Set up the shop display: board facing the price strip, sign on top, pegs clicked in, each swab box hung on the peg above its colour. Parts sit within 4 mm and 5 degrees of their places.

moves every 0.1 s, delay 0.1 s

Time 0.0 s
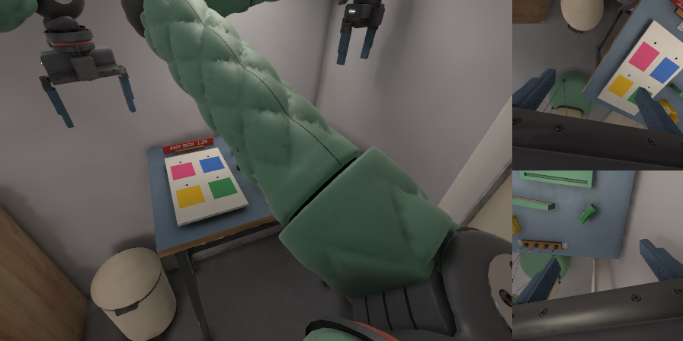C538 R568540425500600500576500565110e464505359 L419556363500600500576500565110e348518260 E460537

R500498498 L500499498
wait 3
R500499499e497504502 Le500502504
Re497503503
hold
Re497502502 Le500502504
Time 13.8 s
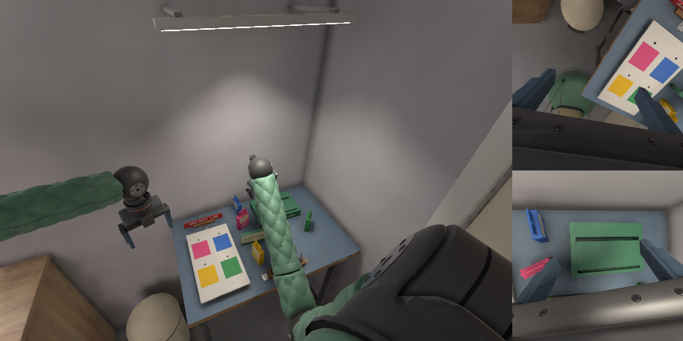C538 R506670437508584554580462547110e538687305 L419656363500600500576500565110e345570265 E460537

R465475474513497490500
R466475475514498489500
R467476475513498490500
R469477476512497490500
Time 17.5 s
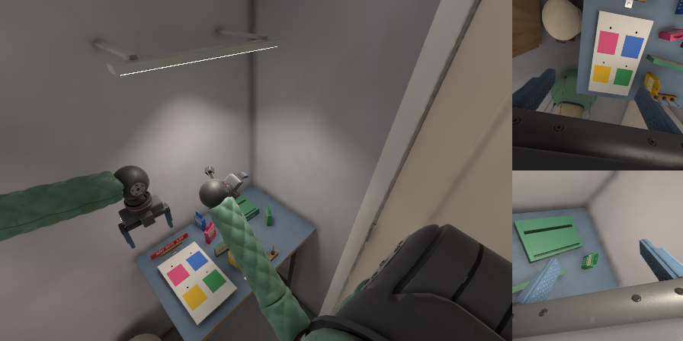C537 R482653419522557579563430533110e539690295 L419656364500600500576500565110e345570266 E460537

B525546434
B522540443
B518534451
B513526463
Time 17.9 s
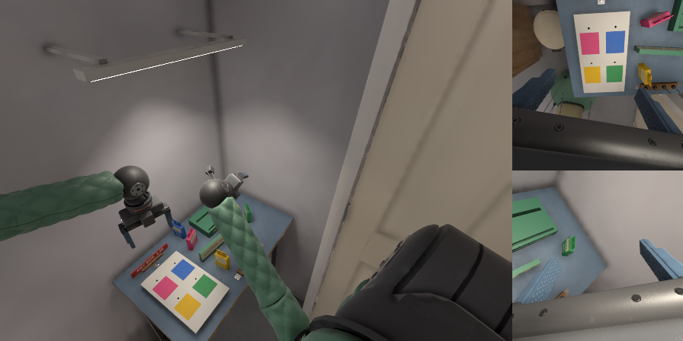C537 R482652419522557579563430533110e540690295 L419656363500600500576500565110e346570266 E460537

B510519473
B505509487
hold
hold
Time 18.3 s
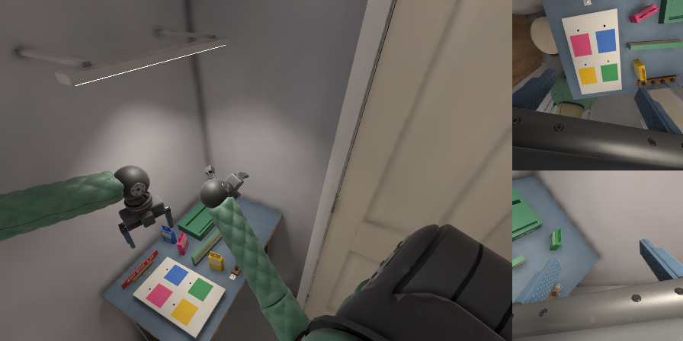C538 R483652419522557579563430533110e540690294 L420656363500600500576500565110e347570265 E460537

hold
hold
hold
hold
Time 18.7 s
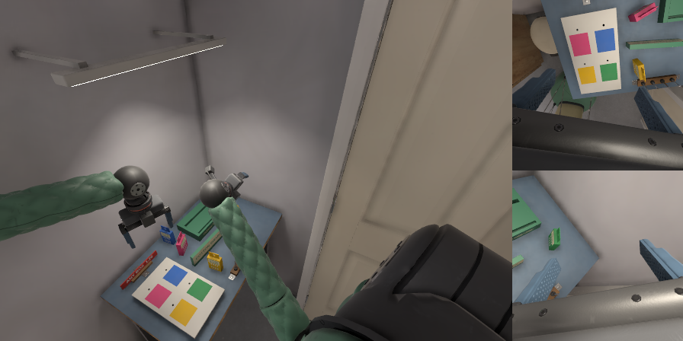C538 R482653419522557579563430533110e538690294 L419656363500600500576500565110e345570265 E460537

hold
hold
hold
E503502
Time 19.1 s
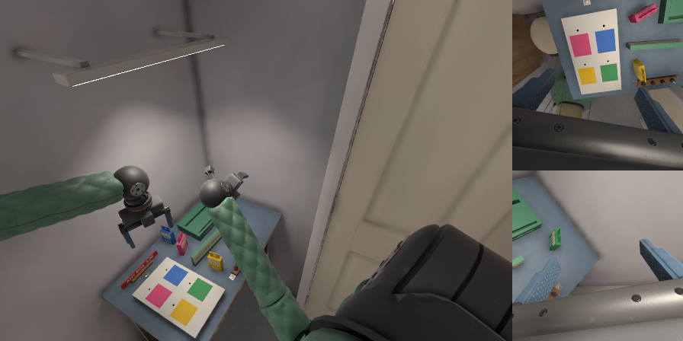C538 R482653419522557579563430533110e539690294 L419656363500600500576500565110e346570265 E460537

E520514
E545532
E565546
E566547
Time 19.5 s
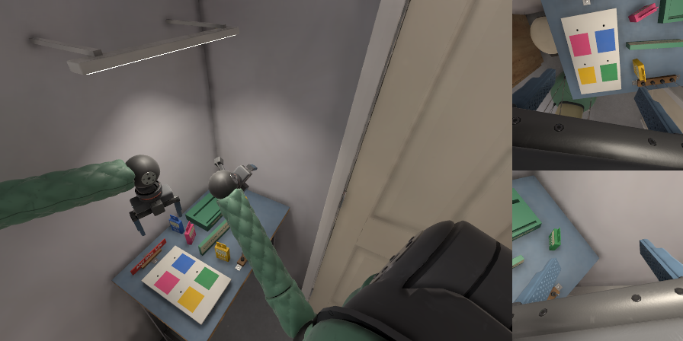C540 R496651420527557578565430529110e544689292 L429655369500600500580500560110e349569277 E464539

E547533
hold
hold
hold
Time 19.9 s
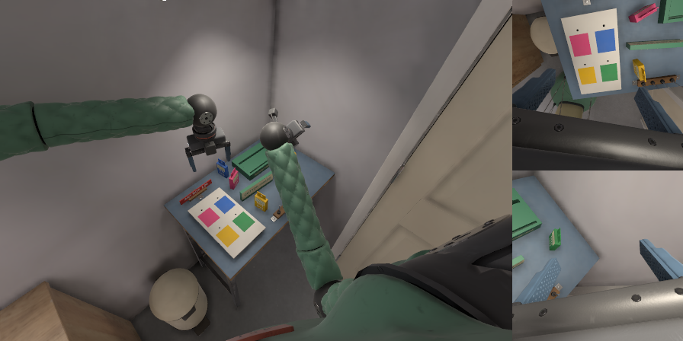C550 R540647418544557569570430513110e558685282 L463651383500600500592500540110e364565311 E477549

hold
hold
hold
R499506504497501504460
R499516511494502508460
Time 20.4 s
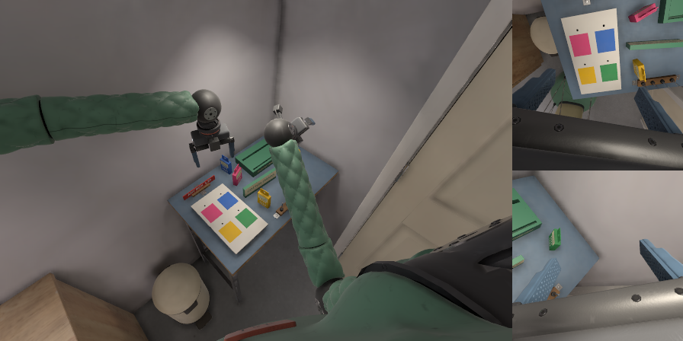C550 R542648418545558568571430513110e558685282 L465651384500600500592500539110e365565313 E477549

R500525518491503511460
R501530522488504513460 L499499499
R502532523487505513460
R502534523487505513468
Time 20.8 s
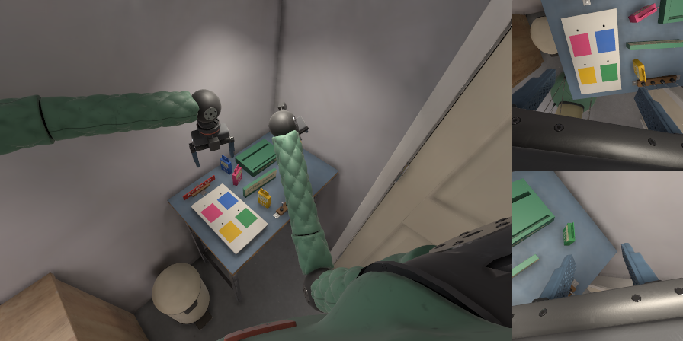C550 R543660426537574556582446518054e550683288 L465651384500600500592500539110e365565313 E477549

R503533522487505513500
R503532522487506513500
R504531522487506513500
R504532521486506513500
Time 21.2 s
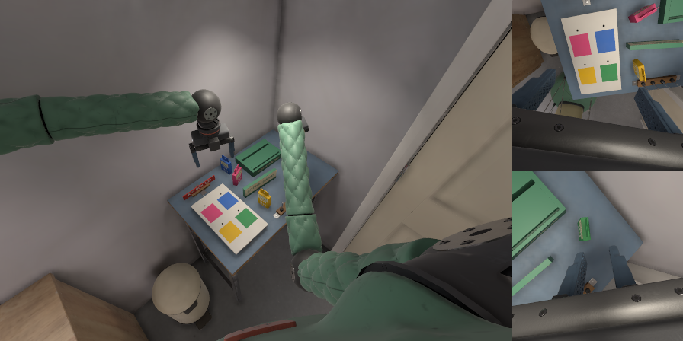C550 R544675437525590537592467519032e541678299 L465651383500600500592500539110e365565312 E477549

R504532520486506512500
R505534519486506511500
R505533515487506510500
R504531512487506510500
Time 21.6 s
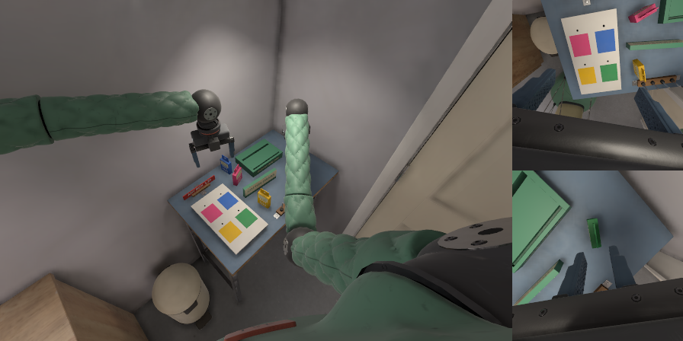C550 R546691446510598515598487516032e537671313 L465651383500600500592500539110e365565312 E477549

R501524507490505508500
R500517502493504505500
R500508498497502503500
R500500498499500501500
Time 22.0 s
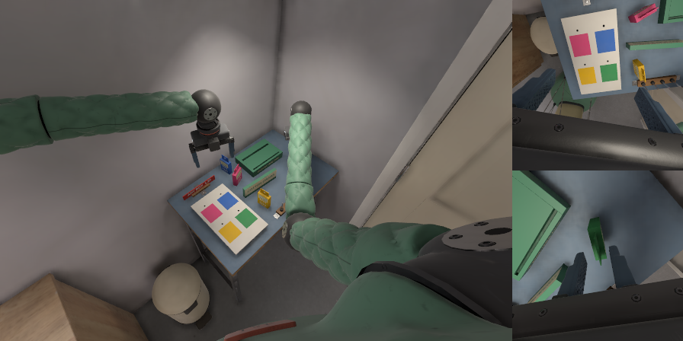C550 R547702448500600500600500510032e536666322 L465651383500600500592500539110e365565312 E477549

hold
hold
R500509500
R499520500501501500500
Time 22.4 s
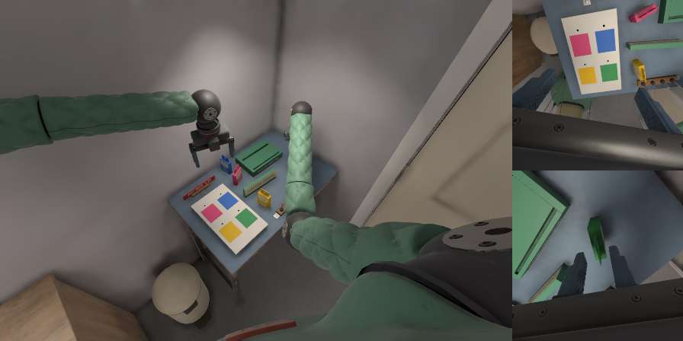C550 R547702449500600500599500510032e536665323 L465651383500600500592500539110e365565312 E477549

R499526500
R500526499
R500522498
R500515498
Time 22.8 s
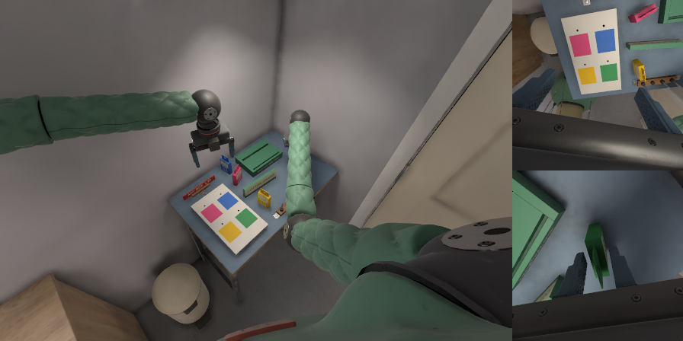C550 R547714449500600500600500509032e537666322 L465651383500600500592500539110e365565312 E477549

R500507499
hold
hold
R499497498500500499497
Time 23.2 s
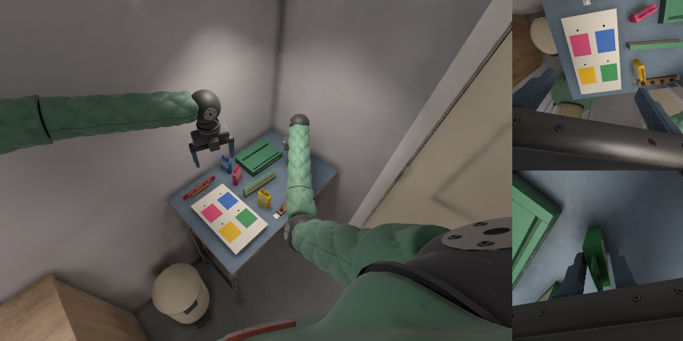C550 R547717449500600500600500509032e538667321 L465651383500600500592500539110e365565312 E477549

hold
hold
R500498499500500500497
hold
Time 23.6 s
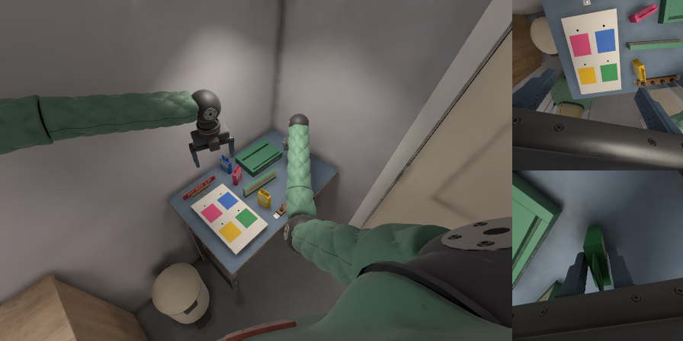C550 R547717449501600500600499509026e538667321 L465651383500600500592500539110e365565312 E477549

R500498499500500500497
hold
R500498499501500500497
hold
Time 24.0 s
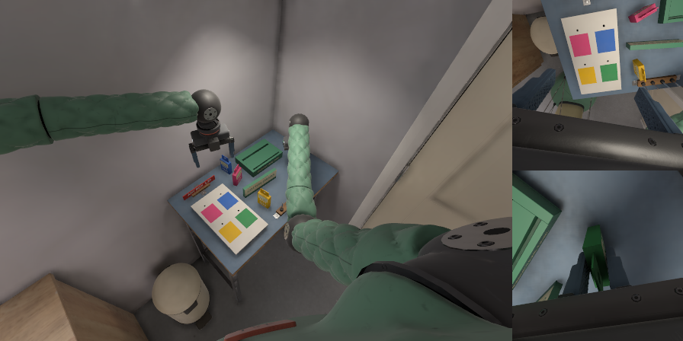C550 R547717449501600500600499509020e538666321 L465651383500600500592500539110e365565312 E477549

R499498498500500500497
hold
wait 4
R499497499
hold
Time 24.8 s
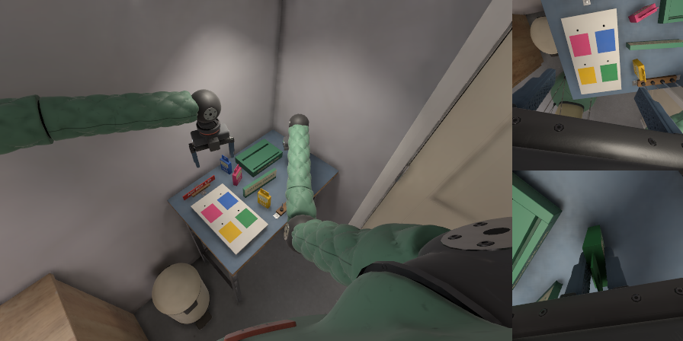C550 R547717449500600500600499509019e538667321 L465651383500600500592500539110e365565312 E477549

hold
hold
R500491499500502500500
R500485499500505500500
R502486499500510500500
